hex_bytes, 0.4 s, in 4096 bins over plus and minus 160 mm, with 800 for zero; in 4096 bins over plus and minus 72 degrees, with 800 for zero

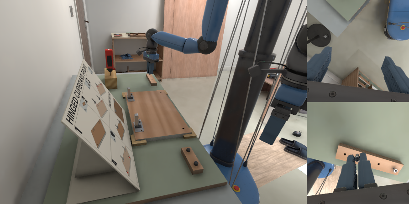R -4 383 1068, -2 100 2, -69 -3 73, 10. L 315 263 350, -4 100 0, 68 3 74, 94. Base. Camera 483, 2 49 87, 100 -4 0

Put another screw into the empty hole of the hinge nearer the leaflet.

C3E4EE7F27E68162D2FFF800800800800800800000800800800
